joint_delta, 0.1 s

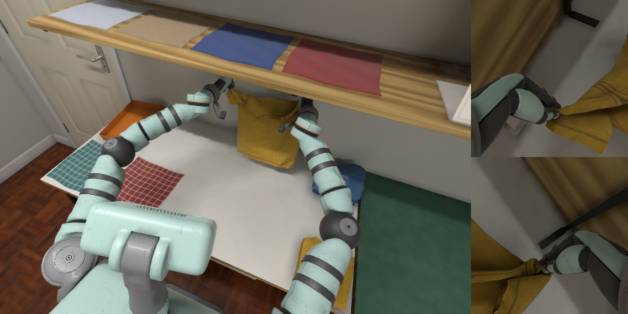R joints 110 44 -66 56 34 -37 62, 848 -129 1161, 81 0 -58, 56 24 79, 0, tips 9 37 105, 18 40 105, 2 45 107. L joints 107 48 -67 59 33 -34 64, 847 153 1144, 81 0 -58, -57 24 -79, 0, tips 9 -32 105, 18 -39 105, 2 -41 107. Torso joints 143. Base. Camera 76 -150 1641, 64 22 -74, 38 -93 5

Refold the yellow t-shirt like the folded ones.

R499511505524497485510500t510541473i496474483m503482489 L499511506523498485508500t509460474i495527482m503517489 B501500500
